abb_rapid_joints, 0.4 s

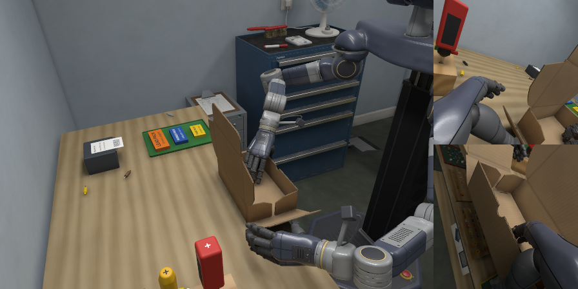R joints 43 70 -88 103 57 -59 20, 495 -58 814, 4 2 -100, 75 66 5, 96, tips 15 -12 123, 21 105 124, 4 106 126, -13 106 122, -28 105 102. L joints 43 52 -34 54 100 -74 -6, 620 236 895, -6 -92 -38, -99 11 -13, 96, tips 14 12 123, 21 -106 124, 4 -106 125, -13 -107 122, -28 -104 102. Torso joints 462. Base. Camera 895 700 1480, -25 -80 -54, -94 33 -6
T_ROB_R: MoveAbsJ [42.6,69.6,-88.0,103.0,57.1,-58.8,20.5], vmax, fine, tool0;
T_ROB_R: g_MoveTo 96.0;
T_ROB_R: Set_thumb [15.5,-11.9,122.9];
T_ROB_R: Set_index [21.1,105.5,124.3];
T_ROB_R: Set_middle [4.0,106.2,125.6];
T_ROB_R: Set_ring [-12.8,106.4,122.0];
T_ROB_R: Set_little [-28.2,104.7,101.7];
T_ROB_L: MoveAbsJ [43.3,51.6,-34.2,54.0,99.9,-74.5,-6.5], vmax, fine, tool0;
T_ROB_L: g_MoveTo 96.0;
T_ROB_L: Set_thumb [14.5,12.4,122.7];
T_ROB_L: Set_index [20.7,-106.0,124.1];
T_ROB_L: Set_middle [4.0,-106.5,125.4];
T_ROB_L: Set_ring [-12.6,-107.1,121.7];
T_ROB_L: Set_little [-27.8,-103.9,102.5];
Set_torso [461.7];
Set_base [0.0,0.0,0.0];

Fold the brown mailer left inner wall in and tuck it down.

T_ROB_R: MoveAbsJ [41.5,70.0,-88.4,101.8,58.7,-60.0,19.8], vmax, fine, tool0;
T_ROB_R: Set_thumb [15.6,-11.9,123.0];
T_ROB_R: Set_index [21.0,105.9,124.0];
T_ROB_R: Set_middle [6.0,99.1,126.7];
T_ROB_R: Set_little [-28.3,103.8,102.6];
T_ROB_L: MoveAbsJ [34.5,60.3,-38.0,42.9,98.8,-80.0,2.4], vmax, fine, tool0;
T_ROB_L: Set_thumb [15.9,10.8,123.4];
T_ROB_L: Set_index [20.6,-105.6,124.3];
T_ROB_L: Set_middle [4.0,-106.3,125.2];
T_ROB_L: Set_ring [-12.5,-106.6,121.8];
T_ROB_L: Set_little [-27.7,-104.1,102.6];
